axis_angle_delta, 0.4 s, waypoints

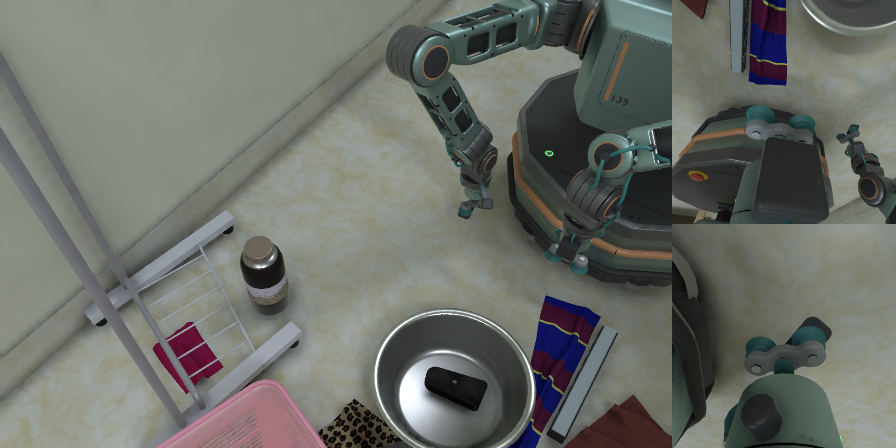R 262 -267 82, -10 4 -99, 85 -51 -11, 0. L 453 2 287, 0 0 -100, 0 -100 0, 40. Camera 1215 96 1231, -48 -41 -77, -60 80 -5

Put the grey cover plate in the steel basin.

right position: 14.2 5.6 2.2; rotation: -0.02 -0.03 -1.00 28.8
left position: 0.0 0.0 0.0
